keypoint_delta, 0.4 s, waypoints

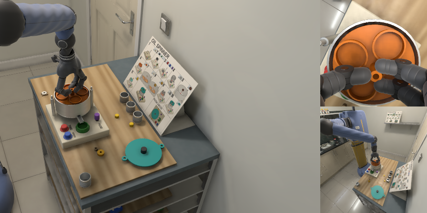R -278 976 1175, 3 100 4, 56 -5 83, 3, tips 0 -15 158, 15 11 160, -15 11 160. Base. Camera 1141, 7 65 75, 99 -11 0

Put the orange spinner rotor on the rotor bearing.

R500507500502499503497499496t500504498i500496498m500494497 B500500500
